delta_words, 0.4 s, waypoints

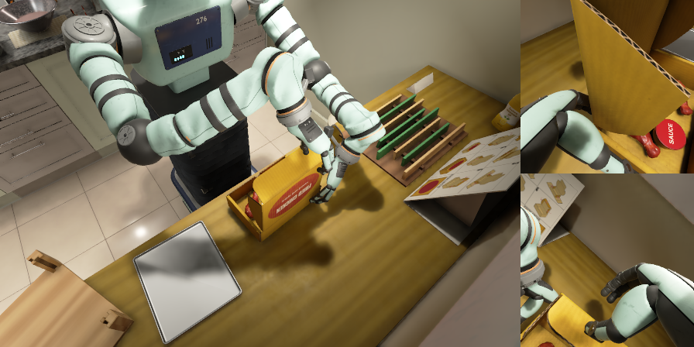R 103 464 361, 7 99 14, 63 7 -77, 38, tips 13 14 104, 17 65 106, 4 64 105. L 123 642 416, -64 72 26, -7 -39 92, 81, tips 13 10 103, 18 -89 104, 3 -90 105. Base. Camera 1445, -2 82 57, 100 3 0

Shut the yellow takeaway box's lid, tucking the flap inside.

R left 17 down 17 away 23 close 1t500500501i500500500m500500500 L right 0 tipaway 0t500500500i500500500m500500500 B500500500
